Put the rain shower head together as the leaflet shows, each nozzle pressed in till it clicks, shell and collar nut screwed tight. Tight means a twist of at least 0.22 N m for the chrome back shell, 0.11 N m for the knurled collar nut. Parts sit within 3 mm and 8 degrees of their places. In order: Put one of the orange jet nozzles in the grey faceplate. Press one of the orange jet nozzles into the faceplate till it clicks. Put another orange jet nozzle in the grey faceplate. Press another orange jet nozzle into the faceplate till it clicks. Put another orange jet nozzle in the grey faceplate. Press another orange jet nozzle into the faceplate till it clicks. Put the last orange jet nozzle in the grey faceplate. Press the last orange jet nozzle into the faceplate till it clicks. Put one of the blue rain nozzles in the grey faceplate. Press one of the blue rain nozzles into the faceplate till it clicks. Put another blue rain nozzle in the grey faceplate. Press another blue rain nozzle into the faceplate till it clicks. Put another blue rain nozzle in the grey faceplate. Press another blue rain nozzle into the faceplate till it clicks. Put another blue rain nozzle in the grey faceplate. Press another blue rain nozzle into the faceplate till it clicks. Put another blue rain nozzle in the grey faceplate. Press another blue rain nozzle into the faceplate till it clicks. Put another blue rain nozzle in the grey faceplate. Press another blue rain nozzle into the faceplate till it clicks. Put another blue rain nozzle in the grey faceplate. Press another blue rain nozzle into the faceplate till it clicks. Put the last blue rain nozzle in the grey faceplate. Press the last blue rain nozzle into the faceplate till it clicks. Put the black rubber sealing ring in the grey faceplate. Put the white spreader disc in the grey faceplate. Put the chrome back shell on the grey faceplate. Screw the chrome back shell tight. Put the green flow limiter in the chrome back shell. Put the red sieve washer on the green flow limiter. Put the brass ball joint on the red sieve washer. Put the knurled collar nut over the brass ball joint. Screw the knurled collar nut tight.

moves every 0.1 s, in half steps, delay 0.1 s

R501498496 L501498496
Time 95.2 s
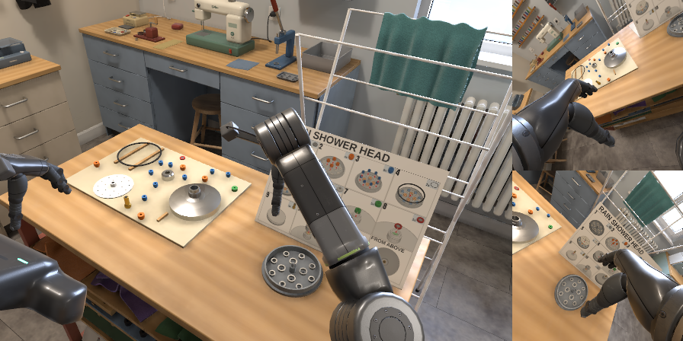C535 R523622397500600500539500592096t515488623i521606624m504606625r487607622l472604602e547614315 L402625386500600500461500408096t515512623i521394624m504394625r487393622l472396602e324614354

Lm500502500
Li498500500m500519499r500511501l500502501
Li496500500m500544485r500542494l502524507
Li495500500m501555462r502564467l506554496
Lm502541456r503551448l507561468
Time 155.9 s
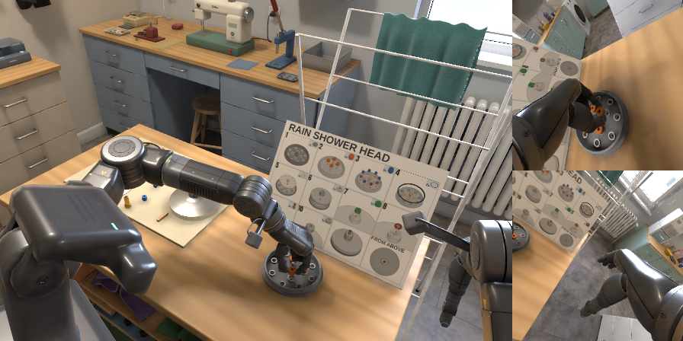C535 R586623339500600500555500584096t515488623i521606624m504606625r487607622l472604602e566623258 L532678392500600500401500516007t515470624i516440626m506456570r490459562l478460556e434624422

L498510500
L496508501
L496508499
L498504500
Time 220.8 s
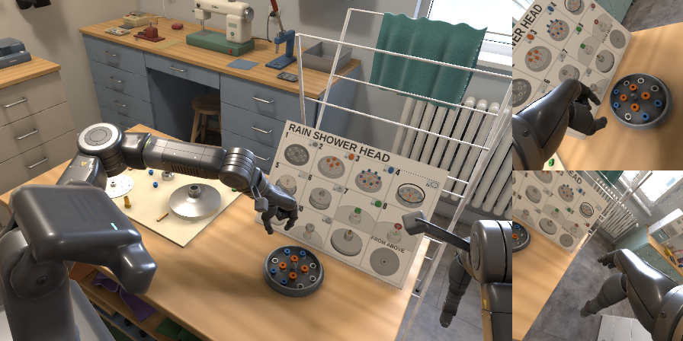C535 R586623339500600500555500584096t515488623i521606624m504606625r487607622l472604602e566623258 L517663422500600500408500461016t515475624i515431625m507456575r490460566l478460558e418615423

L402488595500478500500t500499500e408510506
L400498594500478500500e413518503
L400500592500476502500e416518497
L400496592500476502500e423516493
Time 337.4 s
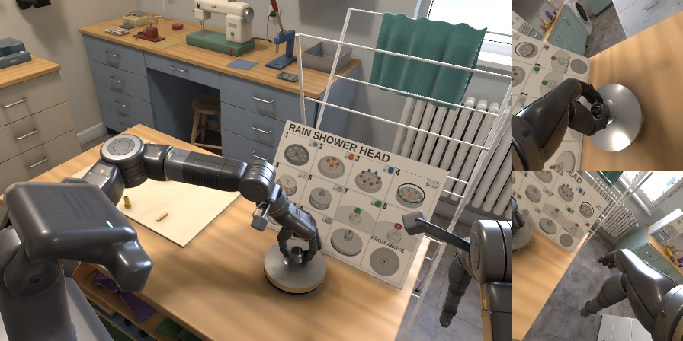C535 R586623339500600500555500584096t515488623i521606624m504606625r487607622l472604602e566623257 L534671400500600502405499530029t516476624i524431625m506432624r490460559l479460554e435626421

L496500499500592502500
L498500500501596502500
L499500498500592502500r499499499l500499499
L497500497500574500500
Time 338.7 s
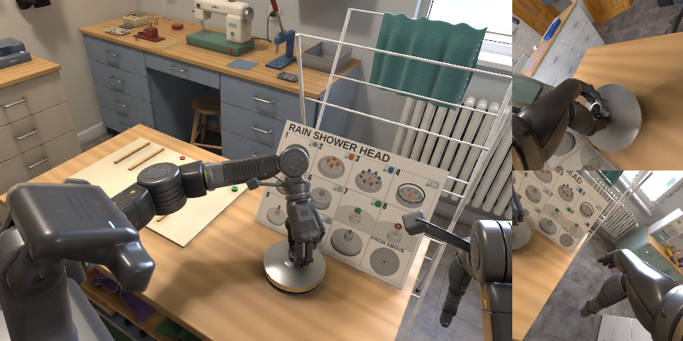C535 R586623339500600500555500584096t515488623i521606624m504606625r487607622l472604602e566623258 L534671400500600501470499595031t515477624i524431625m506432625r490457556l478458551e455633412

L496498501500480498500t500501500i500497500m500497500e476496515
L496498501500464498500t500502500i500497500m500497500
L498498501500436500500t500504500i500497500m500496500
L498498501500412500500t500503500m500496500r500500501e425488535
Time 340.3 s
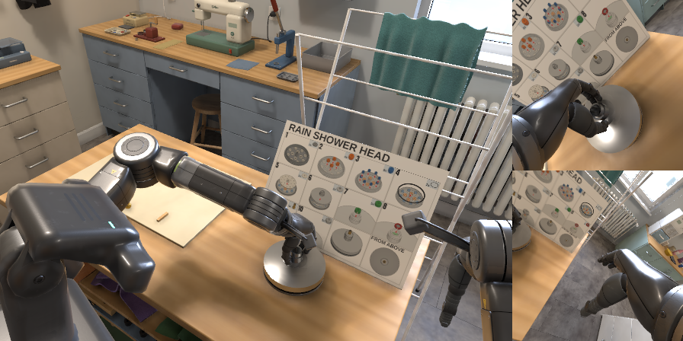C535 R586623339500600500555500584096t515488623i521606624m504606625r487607622l472604602e566623258 L534671400501600500451500413042t515482624i524425625m506424625r490460566l479460559e449615413

L496500499500398500500l500501501
L496496499500430500500
L497498497500470502500
hold
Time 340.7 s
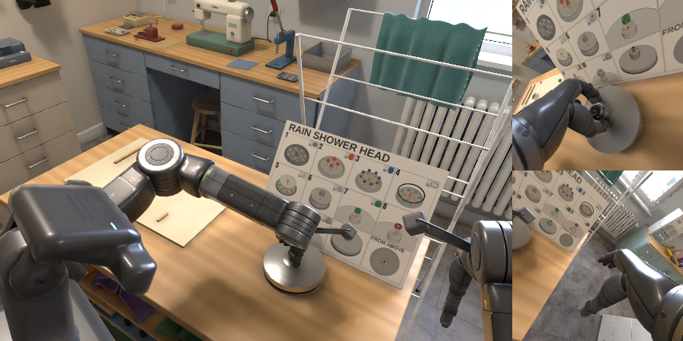C535 R587623339500600500555500584096t515488623i521606624m504606625r487607622l472604602e566623258 L534671400501600500498500400042t515482624i524425625m506424625r490460566l478461560e460615405

hold
hold
hold
L496498501500502500500t500495500i500504500m500505500
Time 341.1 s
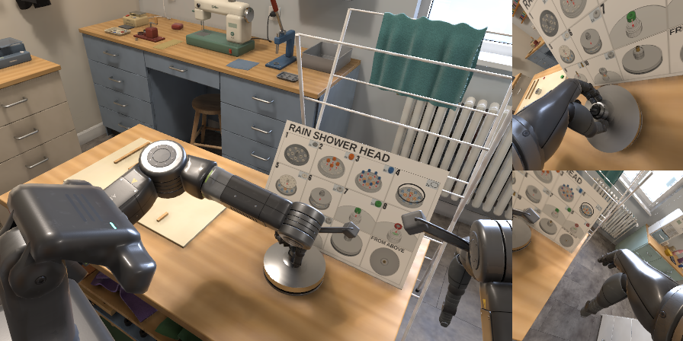C535 R586623339500600500555500584096t515488623i521606624m504606625r487607622l472604602e566623258 L534671400500600500498500400042t515482624i524425625m506424625r490460566l478461560e460615405

hold
L496496501500504500500i500504500m500505500
L496496499500510500500t500499500i500504500m500505500
L496500499500520500500t500501500i500504500m500505500
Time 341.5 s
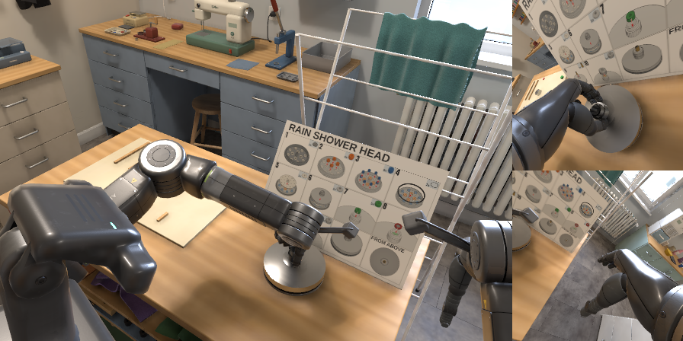C535 R586623339500600500555500584096t515488623i521606624m504606625r487607622l472604602e566623258 L533671400500600500496500400034t515478624i524429625m506429626r490460566l478461560e459615406

L496502499500536500500i500504500m500506500e475492516
L498502500500562500500i500504500m500501500
L498502500500588500500t500498500i500499500m500501500
L496502501500600502500t500491499i500501500m500501499r500500499l500500499e421514550
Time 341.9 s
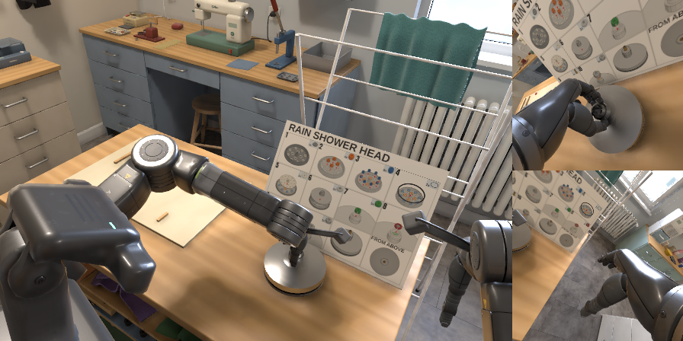C535 R586623339500600500555500584096t515488623i521606624m504606625r487607622l472604602e566623258 L533671400500600501454501411032t515480624i524432625m506434625r490460566l478461560e450614412

L496502499498602501500t501486498i499505499m500504499r500500497l501500497
L499502498498604500500t501483496i499509498m500505498
L497502497500602500500t500486496r500500497l501499497e443532531
L496502499500596500500t500485496i499512497m500507498r500500497l501499497
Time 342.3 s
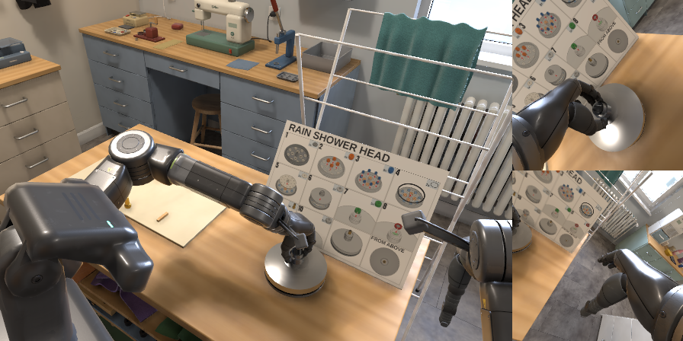C535 R586623339500600500555500584096t515488623i521606624m504606625r487607622l472604602e566623258 L533671400500600501410500457028t516476624i524431626m506435624r490460563l479461557e436619420

L496502499500588502500m500506499r500500497
L496502501498588501500r500500497l500500498
L498502501498586501500r500500497l500500498
L498502501500588502500e528556497
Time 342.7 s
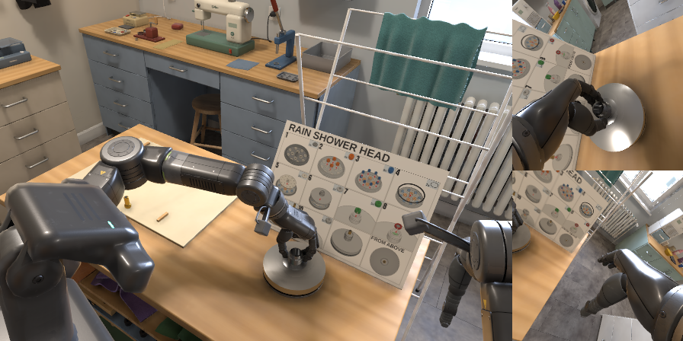C535 R586623339500600500555500584096t515488623i521606624m504606625r487607622l472604602e566623258 L533671400500600501402500519028t515476624i524431625m506436624r490460560l479460554e434627422

L498502500500594502500t501484496m500504499r500499498l500499498
L496502499500600502500
L496502499500602502500
L497502497500596502500m500503499r499499499l500499499
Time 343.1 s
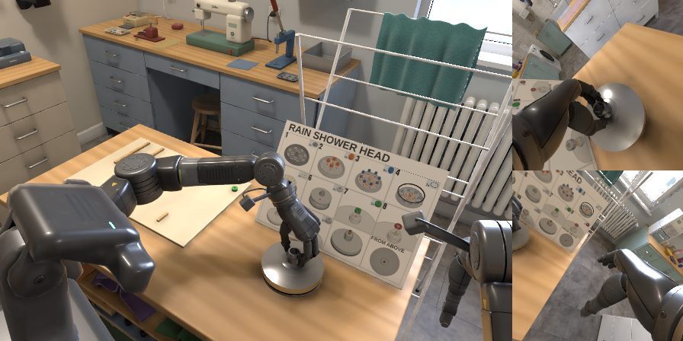C535 R586623339500600500555500584096t515488623i521606624m504606625r487607622l472604602e566623258 L534671400501600502436499577027t515476624i524432625m506437624r491459558l479459552e446635418

L497502497500576502500
L494500499501554502500e557484463
L494500500501528502500r500499499
hold
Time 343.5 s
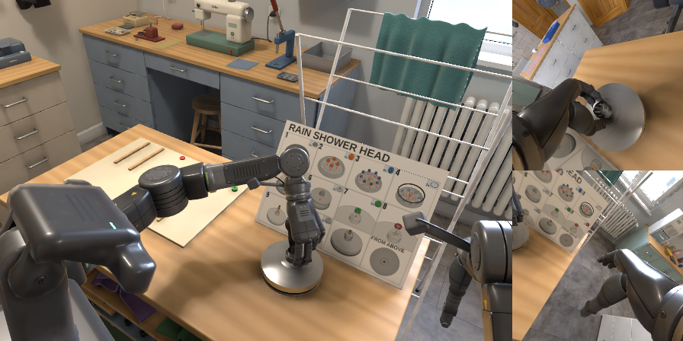C535 R586623339500600500555500584096t515488623i521606624m504606625r487607622l472604602e566623258 L534671400501600501480499598027t515476624i524432625m506437624r490459557l478458551e457633411

Lt502487497i498510497m500502499r500498499
Lt502485497i498511497m500503499
Lt501490498i499507498m500502499r500499500
L496500499501498502500t500498500i500502500m500501500r500501500
L496500499502496500500t500501500i500499500m500499500
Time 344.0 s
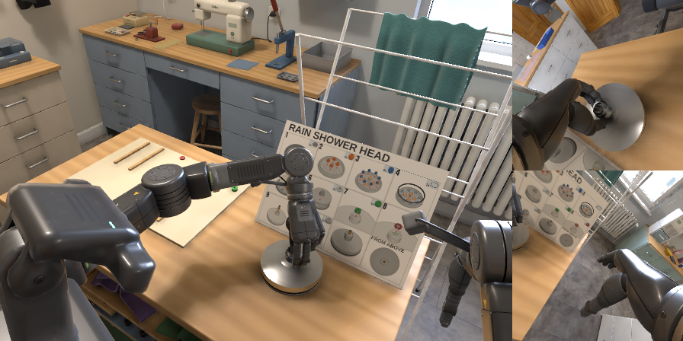C535 R586623339500600500555500584096t515488623i521606624m504606625r487607622l472604602e566623258 L533671400501600501481499598027t515476624i524431625m506437624r490457556l478458551e458633410

L496498501500494500500t500501500i500499500m500498500r500501500
L496498501500490500500t500501500i500498500m500497500
L496498499500478500500t500502500i500498500m500497500
L496498499500458500500t500507500i500494500m500491501r500501502l500501501
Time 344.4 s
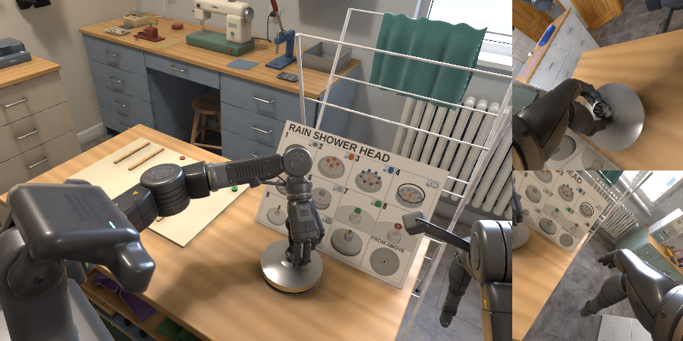C535 R586623339500600500555500584096t515488623i521606624m504606625r487607622l472604602e566623258 L533671400501600502472499596032t514479624i524429626m506434624r490458556l478458551e455633412

L496498501500428500500t501507500i500495500m500491501l501503503e432496539
L496498501500406500500t501503500r500501506l500502505
L496496499499400498500t500499500m500497500l500501503
L499496498499402496500t500498500l500500502e432460524
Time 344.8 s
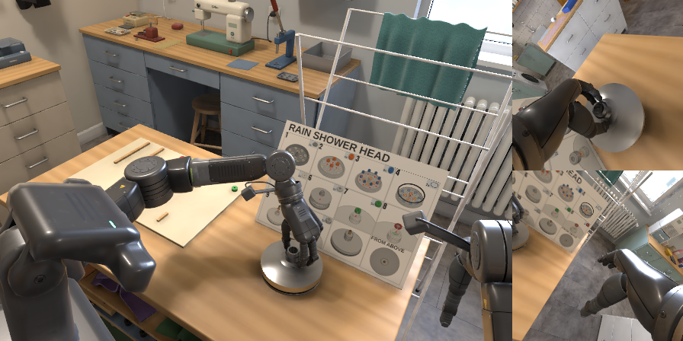C535 R586623339500600500555500584096t515488623i521606624m504606625r487607622l472604602e566623258 L533672400499600502423498564044t515483624i524424626m506425625r490460561l478461555e440632420

L499496498499408496500m500499500r500500502l501500502
L498496500499412498500r500500502
L499498498498414500500r500500502e489450495
L500496498498416500500r500500502l500500502e508442485
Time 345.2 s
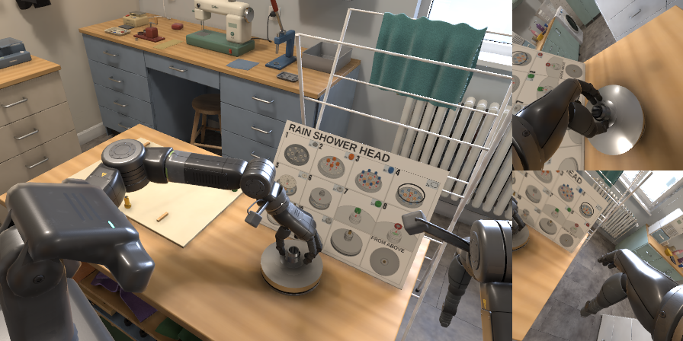C535 R586623339500600500555500584096t515488623i521606624m504606625r487607622l472604602e566623258 L533672400499600501400499505044t515483624i524424626m506424625r490460564l479461557e433621421

R498498500 L499496498500414498500r500500502
L498496500500408498500l500500502e537454474
L498500500500398500500
L500498500500390500500e575468455
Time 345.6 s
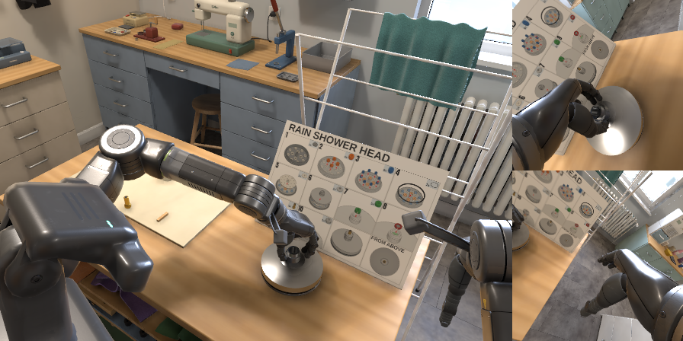C535 R586623339500600500555500584096t515488623i521606624m504606625r487607622l472604602e566623258 L533672400500600500418500443044t515483624i524424626m506424625r490460566l479461559e440612416

L500496500500388500500
L498496500500388500500e586486443
L496500499500390500500
L496498499500422500500
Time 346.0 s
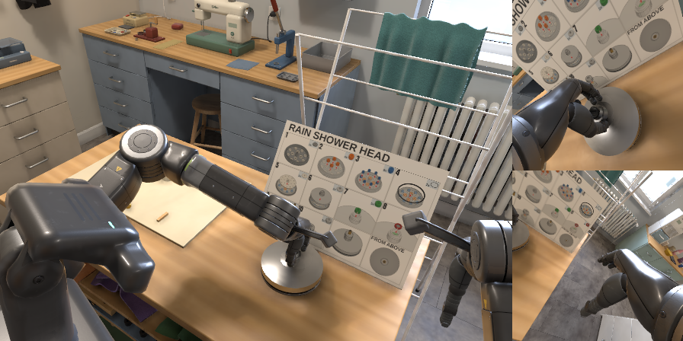C535 R586623339500600500555500584096t515488623i521606624m504606625r487607622l472604602e566623258 L534671400501600500472500404044t515482624i524424626m506424625r490460566l479461559e456608406

L496500499500462502500
hold
L494498499
Lt500499500i500502500m500501500
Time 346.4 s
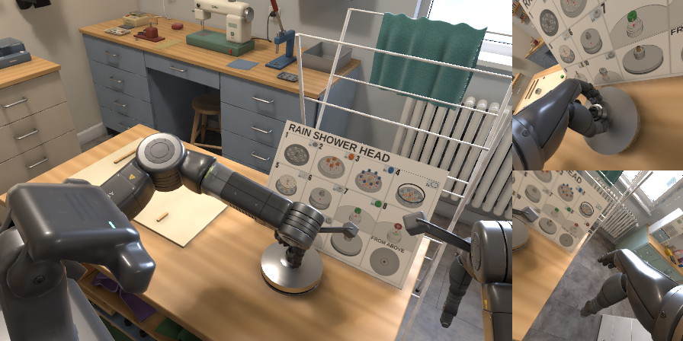C535 R586623339500600500555500584096t515488623i521606624m504606625r487607622l472604602e566623258 L533671400501600500498500400043t515482624i524424626m506424625r490460566l479461559e460609403

L497498497t500495500i500506500m500505500
L492496498500502500500
L490496498500504500500t500495500i500506500m500505500
L492496500500506500500t500496500i500506500m500505500
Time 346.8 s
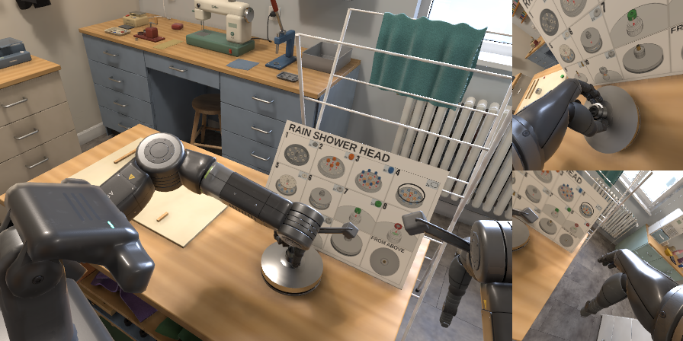C535 R586623339500600500555500584096t515488623i521606624m504606625r487607622l472604602e566623258 L533671400500600500497500400035t515478624i524429626m506429625r490460566l479461559e459609404

L494500499500516500500t500496500i500506500m500505500
L496502499500530500500t500499500i499502500m500501500e480494515
L496502499500554500500t500492499i499503499m500503499r500500499l500500499
L498504501500582502500t500486497i499505498m500505498r500500497l501500497
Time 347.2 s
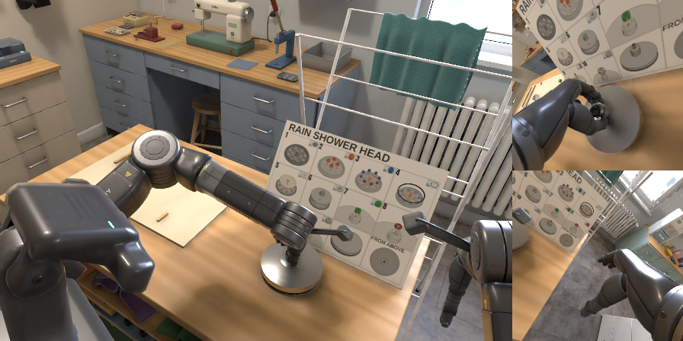C535 R586623339500600500555500584096t515488623i521606624m504606625r487607622l472604602e566623258 L532671400500600501482501402031t515478625i524432626m506431625r490460566l479461559e454608407

L498502501500598502500t500483496i499507498m500506498e428510550
L496502501500602500500t500482495i499508498m500508498r500500497
L496502501500602500500r500500497l501500498e430524542
L496502501500602500500i499508498l500500498
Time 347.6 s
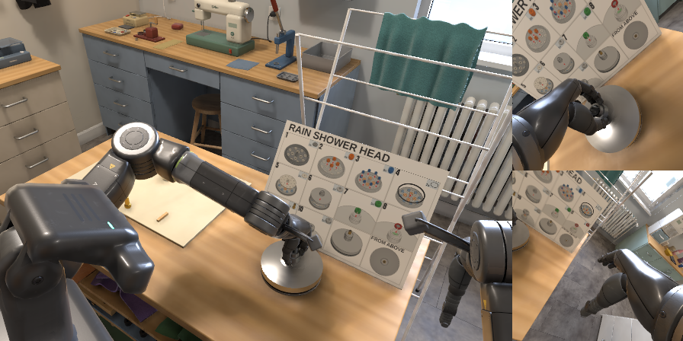C535 R586623339500600500555500584096t515488623i521606624m504606625r487607622l472604602e566623258 L532671399500600501423500436029t516476624i524433625m506431625r490460563l479461556e439611416

L498502501500594500500r500500497l500500498
L498502501500590500500r500500497l500500498
L498502501500584500500
L498502501500584500500t499483496r500499497l500499498
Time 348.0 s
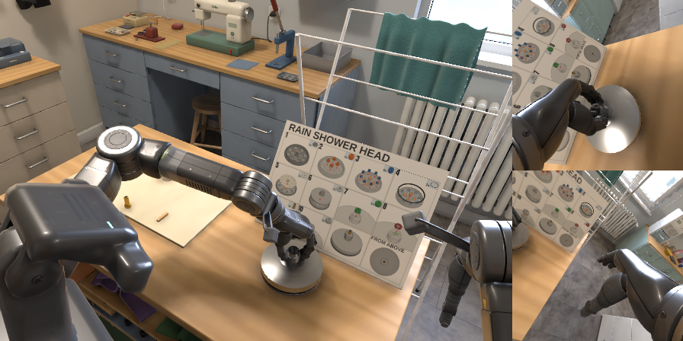C535 R586623339500600500555500584096t515488623i521606624m504606625r487607622l472604602e566623258 L532671399500600502400500497029t516476624i524434625m506432625r490460559l479461554e432619421

L498502501500582502500e517576506
L498502501500586502500
L498502501498592501500
L498502500500598502500m500507498r499499499l500499499
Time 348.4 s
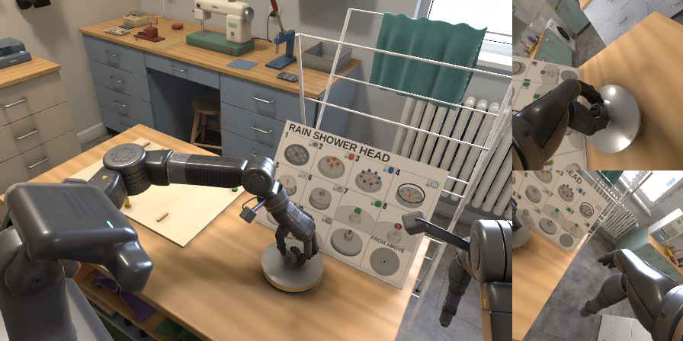C535 R586623339500600500555500584096t515488623i521606624m504606625r487607622l472604602e566623258 L532671400500600502416499554029t515476624i524434625m506432625r490459557l479460552e438631421

L499502498500602502500
L499502498500594502500
L499502498500572502500
L497500497501546502500
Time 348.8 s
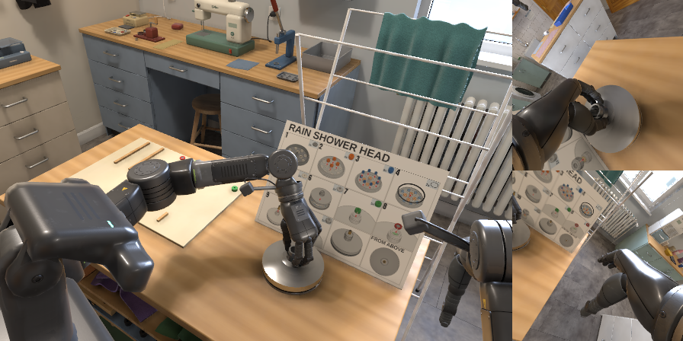C535 R586623339500600500555500584096t515488623i521606624m504606625r487607622l472604602e566623258 L532671400501600501472499596029t515477624i524434625m506432625r490458556l478459551e453634413

hold
hold
L496500499500500500500
hold
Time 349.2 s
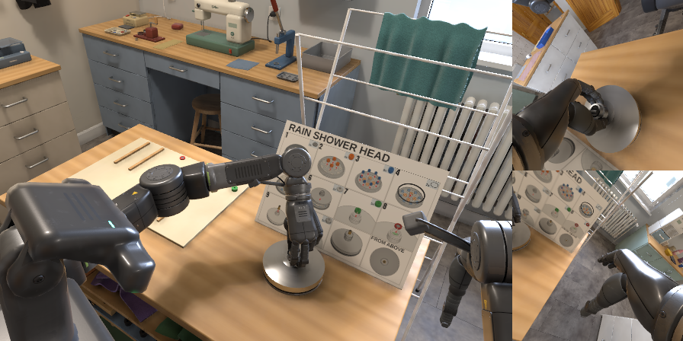C535 R586623339500600500555500584096t515488623i521606624m504606625r487607622l472604602e566623258 L532671400501600501480499598029t515476624i524434625m506432625r490458556l478459551e456634411

Lt500491498i499503499m500503499
Lt501500500i500499500m500501500
L496500499500496500500t500501500m500499500
L496498499500494500500t500501500i500498500m500498500
L496498501500486500500t500501500i500498500m500497500
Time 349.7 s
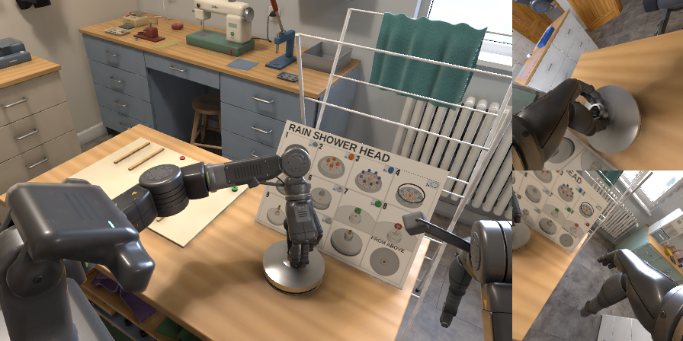C535 R586623339500600500555500584096t515488623i521606624m504606625r487607622l472604602e566623257 L532671400501600501478499598032t515479625i524433625m506431625r490458556l478459551e455634412

L498498501500474500500t500502500i500497500m500497500
L498498501500450500500t500505500i500493500m500495500r500501504l500500502e456498528
L498498501500420500500t500503500m500495500l500501503
L496498501500400498500i500495500r500503504l501503504
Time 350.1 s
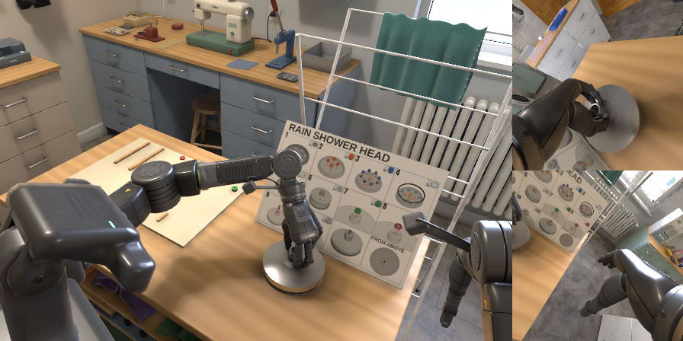C535 R587623339500600500555500584096t515488623i521606624m504606625r487607622l472604602e566623258 L532672400499600502446498584042t514482625i524426625m506425625r490459559l478459553e446634417

L496496499499400498500r500501505l501502505e424474530
L496496499499404498500l500500503e439452520
L498496500500410498500r500499503l500499503
L499500498500412498500r500500502l500500502
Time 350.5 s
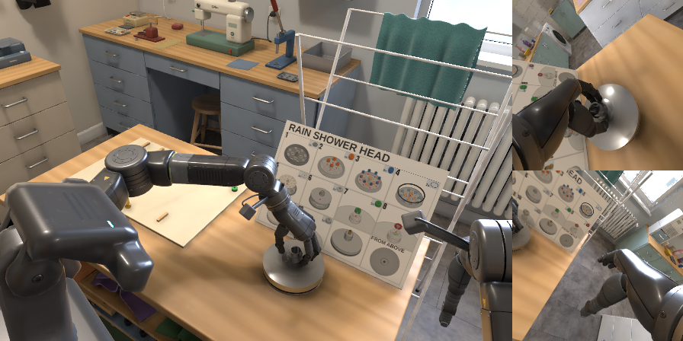C535 R586623339500600500555500584096t515488623i521606624m504606625r487607622l472604602e566623258 L532672400499600501405499530044t514483625i524424625m506424625r490460564l478461557e433626422

L499498498499412498500r500500502
L498498500499412498500e510446486
L498496500500408498500
L498496500500402500500l501500501
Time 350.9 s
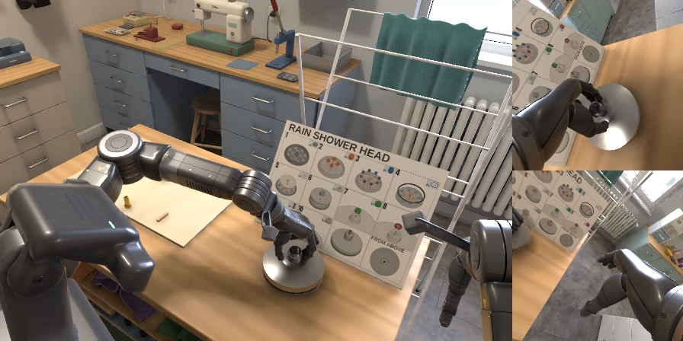C535 R586623339500600500555500584096t515488623i521606624m504606625r487607622l472604602e566623258 L532672400500600501406500467044t514483625i524424625m506424625r490460566l478461559e435616420

L499498498498396500500e565468465
L500500500500390498500
L500498500500390498500
L498496500500388500500e586492443
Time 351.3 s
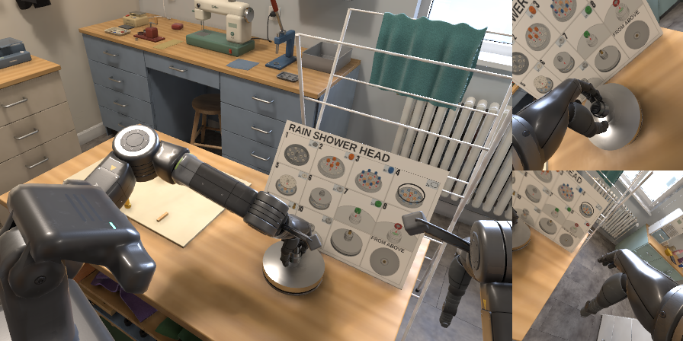C535 R587623339500600500555500584096t515488623i521606624m504606625r487607622l472604602e566623258 L532672400501600500454501411044t514483625i524424625m506424625r490460566l479461560e449611412

L496496499500402502500
L497496497500442502500
hold
hold
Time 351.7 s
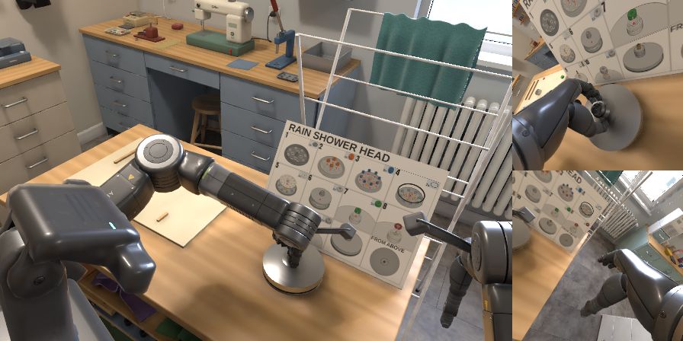C535 R587623339500600500555500584096t515488623i521606624m504606625r487607622l472604602e566623258 L532671400500600500498500400044t514483625i524424625m506424625r490460566l479461560e459611405

L496500499500500500500
hold
hold
L500496500500502500500t501496500i500504500m500503501
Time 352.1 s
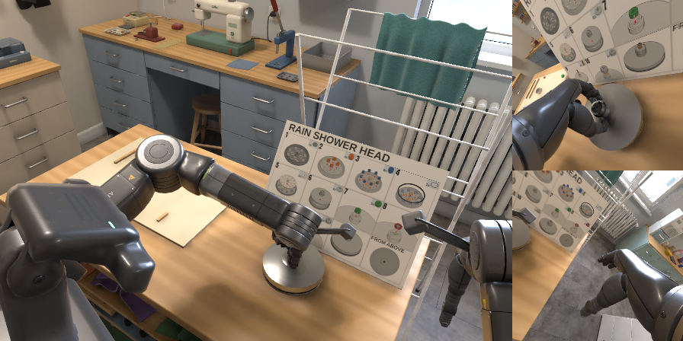C535 R586623339500600500555500584096t515488623i521606624m504606625r487607622l472604602e566623258 L532672400500600500498500400044t514483625i524424625m506424625r490460566l479461560e459611404

L501496502t501494500i500505500m500504500
L503496503500504500500i500505500m500505500
L501498502500508500500t500495500i500505500m500505500
L498502500500520500500t500496500i500505500m500505500
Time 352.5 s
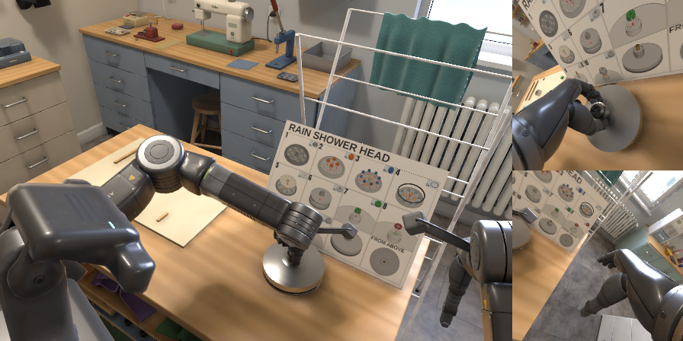C535 R586623339500600500555500584096t515488623i521606624m504606625r487607622l472604602e566623258 L533671400500600500495500400033t515477625i524430625m506429625r490460566l479461560e459611404

L496504499500536500500t500501500i500505500m500505500
L498502500500564500500t500497499i499501500m500501500e452498533
L498502500498588500500t500490498i499503499m500503499r500499498l500500498
L496502499500600502500t500482496i499505499m500504499r500500497l500500497e424510549
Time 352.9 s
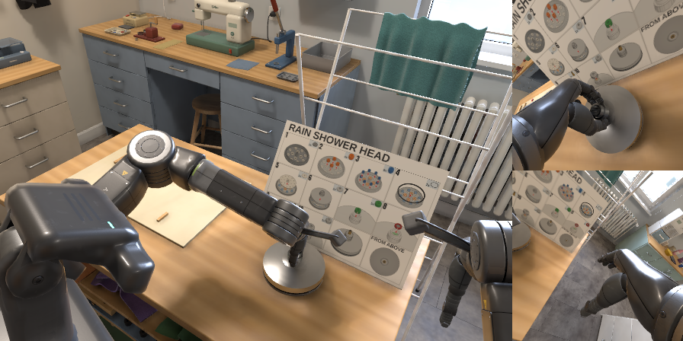C535 R586623339500600500555500584096t515488623i521606624m504606625r487607622l472604602e566623258 L533672400500600500447500415031t516477625i523432625m506431625r490460565l479461559e450611411

L496502501500602502500t500482495i499507498m500506498l501500497
L496502501500602500500t500482496m500507498r500500497l501499497e430526540
L496502501498602500500t499483496i499508498r500500497
L496502501500598500500l500500498
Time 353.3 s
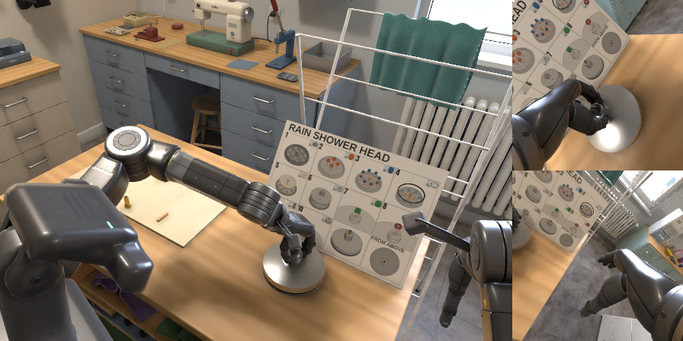C535 R586623339500600500555500584096t515488623i521606624m504606625r487607622l472604602e566623258 L533672400499600501407500464029t516475624i523432625m506431625r490460562l479460556e436615419

L498502501500590500500t499484496r500500497l500500498
L498502501500586500500
L498502501500586500500r500499497l500499498
L498502501500588500500e527578501
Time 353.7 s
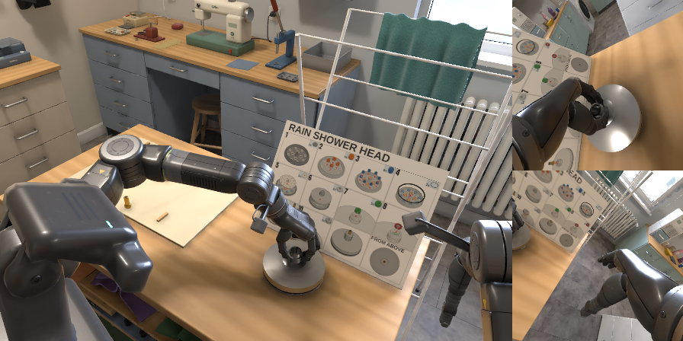C535 R586623339500600500555500584096t515488623i521606624m504606625r487607622l472604602e566623258 L533672400500600502403499526029t516475624i524432625m506431625r490460559l479460553e434624422

L498502501500594502500
L498502501500600502500t499484496r500499498l500499498
L498502500500602502500
L497502497500598502500
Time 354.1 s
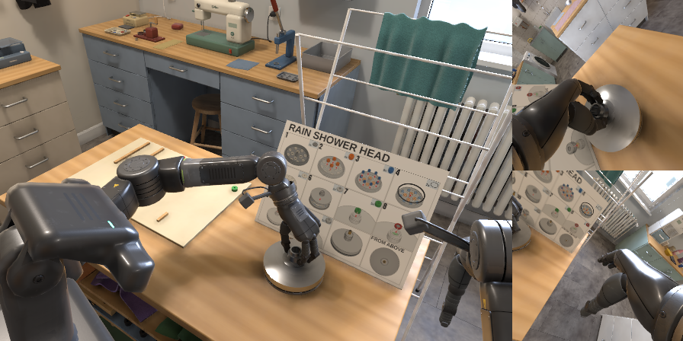C535 R586623339500600500555500584096t515488623i521606624m504606625r487607622l472604602e566623258 L533672400501600502442499582029t516476624i524432625m506431625r490459556l478459551e446635418

L497502497500578502500r499498499
L497502497500554502500e557488463
L497500497500530502500
hold
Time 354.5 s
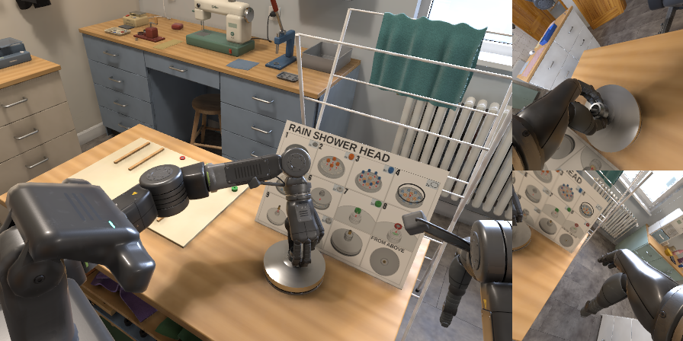C535 R586623339500600500555500584096t515488623i521606624m504606625r487607622l472604602e566623258 L533672400501600501481499598029t515476624i524432625m506431625r490457556l478459551e457633411

hold
hold
L496500499502498500500t500489498i500505499m500504499
Lt500497500i500501500m500501500
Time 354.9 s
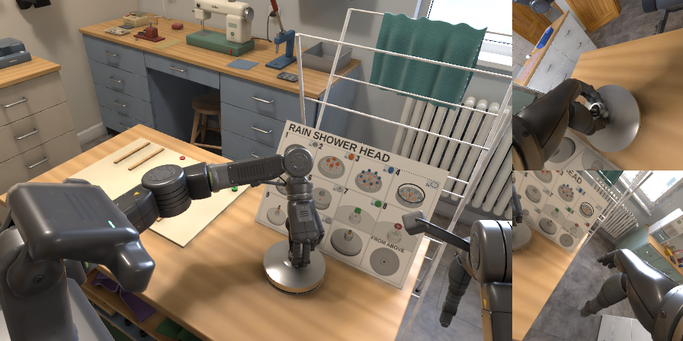C535 R586623339500600500555500584096t515488623i521606624m504606625r487607622l472604602e566623258 L533672400500600501480499598029t514476624i524432625m506431625r490457556l478459551e457633411

L496500499500496500500t500501500i500499500m500499500
L498500500500492500500t500501500i500498500m500498500
L498500500500480500500t500501500i500498500m500497500
L498498500500464498500t501502500i500497500m500497500
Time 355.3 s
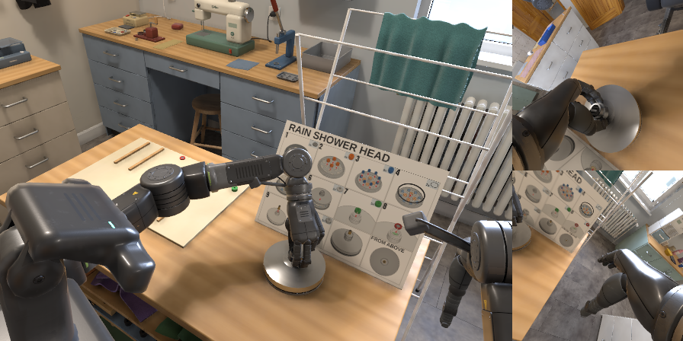C535 R586623339500600500555500584096t515488623i521606624m504606625r487607622l472604602e566623258 L533672400500600502473499596034t514479625i524431625m506430625r490457556l478459551e455634412

L496498501500434498500t501505499i500494500m500494500r500501502l500501501e434500539
L496498501500408498500i500494500m500494500r501503503l501502505
L496496501499398498500t500503500m500496501r500501505l500501504
L496496499499400498500t500500501m500499501r500501503e432464526
